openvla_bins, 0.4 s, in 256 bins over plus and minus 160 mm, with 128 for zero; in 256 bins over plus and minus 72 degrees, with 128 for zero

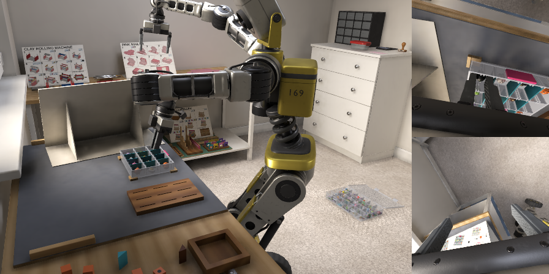R -237 -405 1590, -15 90 41, 97 5 23, 110. L -187 35 1273, -29 93 23, 43 34 -84, 17. Base. Camera 551, 1 -93 -37

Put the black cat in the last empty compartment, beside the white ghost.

128 128 128 128 128 128 255 124 99 105 130 123 123 39 128 128 128
